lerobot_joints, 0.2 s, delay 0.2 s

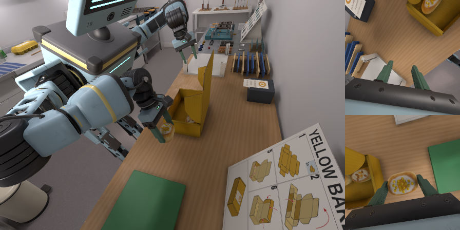R joints 135 53 -99 131 80 -84 78, 458 -212 112, 35 -2 -94, 0 -100 2, 75. L joints 151 56 -101 131 95 -93 8, 426 254 184, 28 13 -95, -85 -42 -31, 50. Torso joints 379. Base. Camera 645 -554 533, -31 68 -67, 94 33 -9
{"right_j1.pos": 135.1, "right_j2.pos": 53.0, "right_j3.pos": -98.6, "right_j4.pos": 130.6, "right_j5.pos": 80.0, "right_j6.pos": -83.6, "right_j7.pos": 78.3, "right_grip.pos": 68, "left_j1.pos": 150.7, "left_j2.pos": 56.3, "left_j3.pos": -100.8, "left_j4.pos": 130.7, "left_j5.pos": 95.4, "left_j6.pos": -93.1, "left_j7.pos": 8.2, "left_grip.pos": 45, "t1.pos": 379.2, "forward.pos": 0.0, "left.pos": 0.0, "turn_left.pos": 0.0}

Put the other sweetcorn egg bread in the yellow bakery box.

{"right_j1.pos": 133.9, "right_j2.pos": 32.9, "right_j3.pos": -97.2, "right_j4.pos": 123.0, "right_j5.pos": 80.6, "right_j6.pos": -84.4, "right_j7.pos": 90.2, "right_grip.pos": 67, "left_j1.pos": 150.6, "left_j2.pos": 56.4, "left_j3.pos": -100.9, "left_j4.pos": 130.7, "left_j5.pos": 95.3, "left_j6.pos": -92.9, "left_j7.pos": 8.2, "left_grip.pos": 45, "t1.pos": 380.1, "forward.pos": -0.1, "left.pos": 0.0, "turn_left.pos": 0.0}
